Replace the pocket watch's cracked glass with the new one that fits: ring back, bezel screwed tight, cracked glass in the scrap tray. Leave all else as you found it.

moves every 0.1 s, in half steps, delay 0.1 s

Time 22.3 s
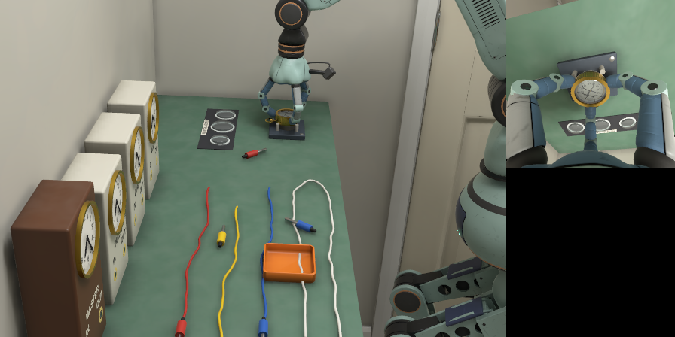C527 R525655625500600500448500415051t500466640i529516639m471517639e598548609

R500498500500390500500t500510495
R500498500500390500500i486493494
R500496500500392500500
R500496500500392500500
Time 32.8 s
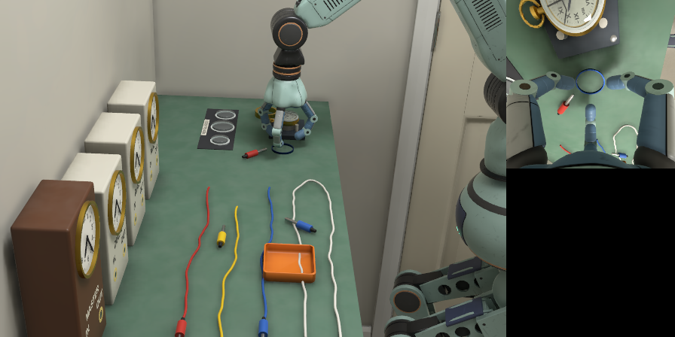C527 R521656600500600500569500428051t500466635i529516635m471517635e596548602

R510460559
R511480578
R511496582
R512506575
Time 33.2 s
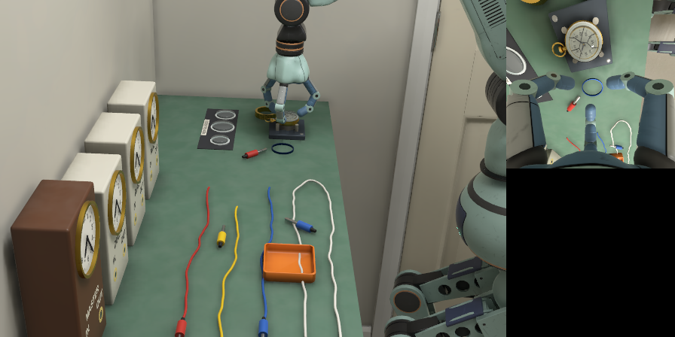C527 R523649614500600500569500428051t500466635i529516635m471517635e600546606

R509518553
R504524531
R502528514
R502526504
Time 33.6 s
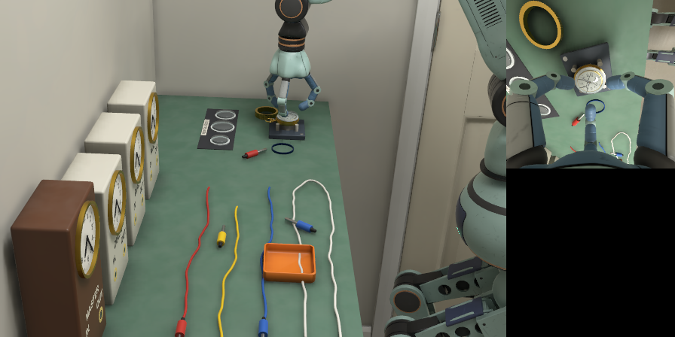C527 R525653624500600500569500428051t500466635i529516635m471517635e598548609

R502516499
R499506498
R500502500
R500502500
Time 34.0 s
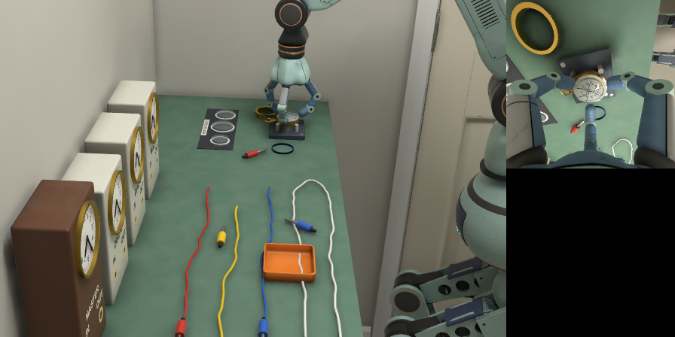C527 R525656625500600500569500428051t500466635i529516635m471517635e597548609

hold
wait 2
R500502500t500506498i496498498m504498498
R500504500
Ri496498498
